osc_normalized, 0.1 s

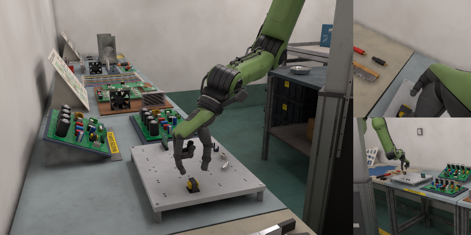R 510 -288 60, 15 18 -97, 80 -60 1, 23, tips 15 20 125, 15 73 125, 7 43 74, -10 41 66. Base. Camera 1077 53 414, -78 -53 -33, -56 83 -2

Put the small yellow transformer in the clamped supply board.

[-0.001, -0.001, -0.013, 0.000, 0.000, 0.000, 0.52, 0.000, 0.000, 0.000, 0.000, 0.000, 0.000, 0.000, 0.000, 0.000, 0.000, 0.000, 0.000, 0.000, 0.000, 0.000]
